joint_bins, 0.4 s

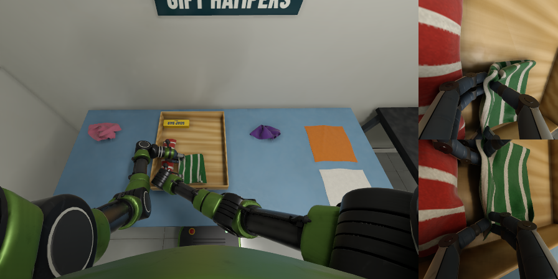R joints -60 21 50 -5 -51 141, 389 169 37, 31 -41 -86, 3 -90 44, 0, tips 0 -7 143, 12 9 145, -12 8 145. L joints 15 12 54 64 -87 59, 506 172 38, 10 -41 -90, 3 -91 42, 0, tips 0 9 143, 12 -8 145, -12 -8 145. Torso joints 801. Base. Head 0 60. Camera 99 1 990, 49 0 -87, 0 -100 0

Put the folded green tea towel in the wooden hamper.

129 124 135 132 130 126 2 128 119 132 128 134 131 128 135 131 124 122 141 122 133 135 1 128 136 132 128 121 131 128 121 131 128 128 128 128 128 128
